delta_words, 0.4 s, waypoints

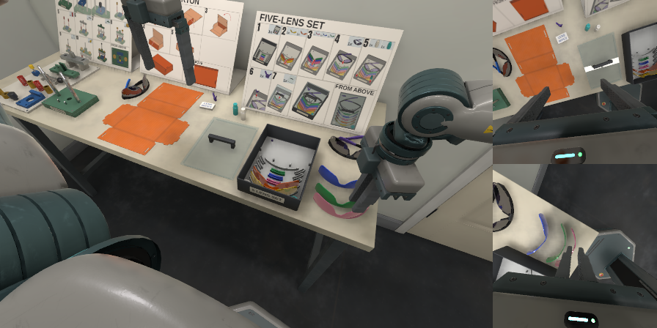R 242 446 259, 0 100 0, -4 0 -100, 16. L -194 304 551, 0 100 0, 85 0 -52, 128. Base. Camera 523, 0 77 64, 100 0 0

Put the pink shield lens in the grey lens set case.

R right 1 down 9 tipaway 0 L near 1 tipaway 0 B501499500
